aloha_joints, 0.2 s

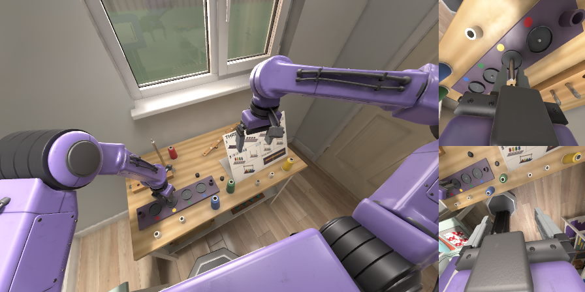R joints 157 56 44 122 -22 -105 84, 390 -230 429, 0 0 -100, 0 -100 0, 94. L joints 120 -14 9 99 3 -23 164, 463 123 86, 0 -1 -100, 66 75 -1, 22. Torso joints 829. Base. Camera 124 -24 782, 62 -21 -76, -31 -95 0
[2.093, -0.241, 0.163, 1.722, 0.053, -0.410, 2.855, 0.24, 2.743, 0.974, 0.770, 2.135, -0.386, -1.824, 1.462, 1.00, 0.829, 0.000, 0.000, 0.000]

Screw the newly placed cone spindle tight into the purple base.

[2.092, -0.240, 0.163, 1.721, 0.052, -0.410, 2.854, 0.00, 2.743, 0.974, 0.770, 2.135, -0.386, -1.824, 1.462, 1.00, 0.829, 0.000, 0.000, 0.000]
